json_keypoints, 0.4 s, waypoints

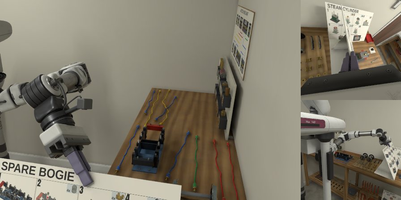R 788 -426 343, 63 -45 -64, -12 -86 49, 3. Base. Camera 979 -883 717, -13 92 -37, 99 16 4
{"arm": {"points": [712.5, -372.2, 419.4, 789.4, -415.9, 337.5, 786.7, -435.5, 348.6]}, "base": [0.0, 0.0, 0.000]}

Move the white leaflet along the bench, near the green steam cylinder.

{"arm": {"points": [700.8, -386.2, 357.0, 777.4, -424.4, 272.3, 776.9, -441.8, 282.1]}, "base": [0.0, 0.1, 0.000]}
